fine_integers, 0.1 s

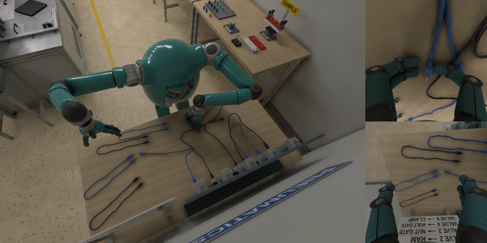R 315 -464 256, 0 0 -100, 0 100 0, 126, tips 0 -75 146, 12 74 147, -12 74 147. L 299 20 2, 5 -13 -99, 94 35 0, 26, tips 0 22 129, 12 -21 130, -12 -21 131. Base. Camera 722 -254 974, -42 20 -88, 40 92 2
31462,-46428,25559,-5,31409,-6,12610,0,-7490,14558,1151,7364,14674,-1152,7364,14674,29895,2001,169,17232,24840,-1207,2575,0,2181,12936,1152,-2126,13040,-1151,-2080,13069,0,0,0

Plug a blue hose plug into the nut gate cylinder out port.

31473,-46427,25557,-6,31408,-4,12610,0,-7487,14560,1151,7360,14675,-1151,7360,14675,29910,1999,168,17230,24839,-1217,2572,0,2172,12944,1152,-2205,13061,-1151,-2130,13103,11,-1,-1
